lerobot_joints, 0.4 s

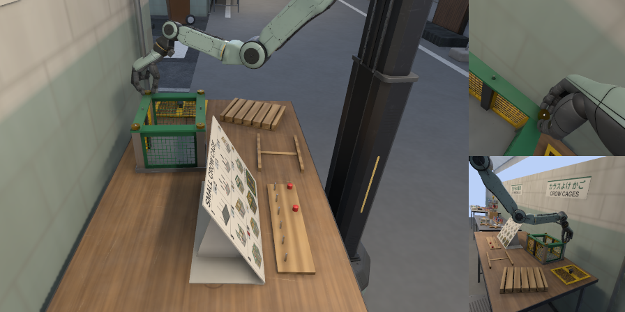R joints 29 35 69 19 -71 -31, 730 -272 196, 0 0 -100, 100 2 0, 22, tips 20 33 148, 31 74 150, 8 74 150, -13 49 79. Torso joints 744. Base. Camera 559 1072 737, -13 -83 -55, -99 13 3
{"j1.pos": 29.1, "j2.pos": 34.5, "j3.pos": 68.5, "j4.pos": 18.6, "j5.pos": -70.9, "j6.pos": -31.0, "grip.pos": 19, "thumb_x.pos": 19.6, "thumb_y.pos": 33.3, "thumb_z.pos": 148.5, "index_x.pos": 30.7, "index_y.pos": 73.6, "index_z.pos": 150.0, "middle_x.pos": 8.3, "middle_y.pos": 74.4, "middle_z.pos": 149.6, "ring_x.pos": -13.4, "ring_y.pos": 48.6, "ring_z.pos": 78.8, "t1.pos": 743.7, "forward.pos": 0.0, "left.pos": 0.0, "turn_left.pos": 0.0}

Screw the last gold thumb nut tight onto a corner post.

{"j1.pos": 28.3, "j2.pos": 33.4, "j3.pos": 70.6, "j4.pos": 15.2, "j5.pos": -70.1, "j6.pos": -25.0, "grip.pos": 4, "thumb_x.pos": 21.8, "thumb_y.pos": 56.5, "thumb_z.pos": 141.5, "index_x.pos": 29.0, "index_y.pos": 60.7, "index_z.pos": 146.3, "middle_x.pos": 7.2, "middle_y.pos": 64.6, "middle_z.pos": 145.5, "ring_x.pos": -13.3, "ring_y.pos": 48.6, "ring_z.pos": 73.2, "t1.pos": 743.6, "forward.pos": -0.1, "left.pos": 0.0, "turn_left.pos": 0.0}
